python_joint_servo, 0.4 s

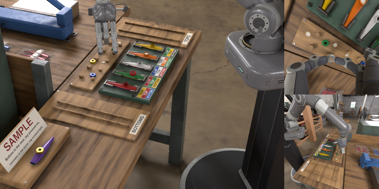R joints 46 49 7 78 -17 69 -146, 561 -384 45, 1 16 -99, 8 98 16, 18, tips 0 -23 158, 30 101 173, 0 18 160, -30 99 175. Torso joints 794. Base. Camera 790 1213 976, -19 -78 -60, -97 23 1
arm.servo_j([0.795, 0.861, 0.131, 1.358, -0.288, 1.201, -2.552])
arm.gripper.move(0.018)
arm.move_thumb(0.000, -0.023, 0.158)
arm.move_index(0.030, 0.101, 0.173)
arm.move_middle(0.000, 0.018, 0.160)
arm.move_ring(-0.030, 0.099, 0.175)
torso.move(0.794)
base.move(0.000, 0.000, 0.000)

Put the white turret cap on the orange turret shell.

arm.servo_j([0.848, 0.648, 0.158, 1.707, -0.268, 1.066, -2.675])
arm.gripper.move(0.003)
arm.move_thumb(0.000, -0.019, 0.156)
arm.move_index(0.030, 0.094, 0.176)
arm.move_middle(0.000, 0.013, 0.158)
arm.move_ring(-0.030, 0.098, 0.176)
torso.move(0.792)
